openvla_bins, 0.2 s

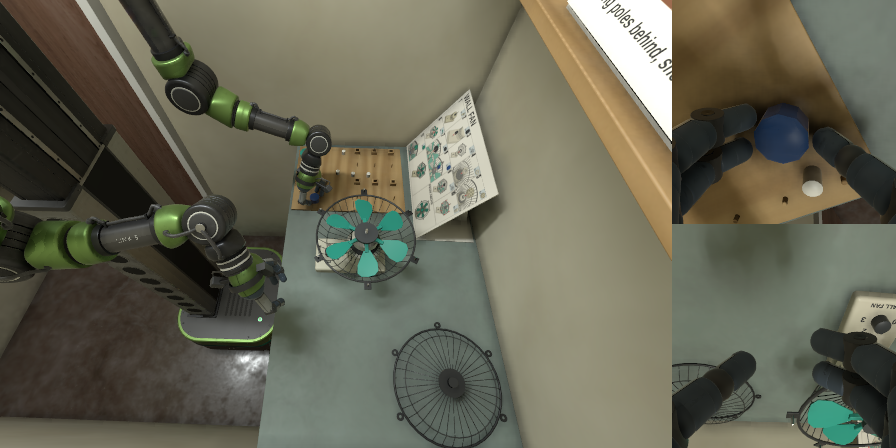R -129 147 671, 33 43 84, -18 -84 51, 34, tips 0 -26 146, 12 25 146, -12 25 147. L -77 -95 1041, 7 42 91, -63 73 -29, 36, tips 0 27 146, 12 -25 147, -12 -27 146. Base. Camera 877, 0 -51 -86

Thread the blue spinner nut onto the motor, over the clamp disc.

128 128 128 128 128 128 69 128 128 128 128 128 128 128 128 128 128 128 128 128 128 128 55 128 125 128 128 131 128 128 130 128 128 128 128
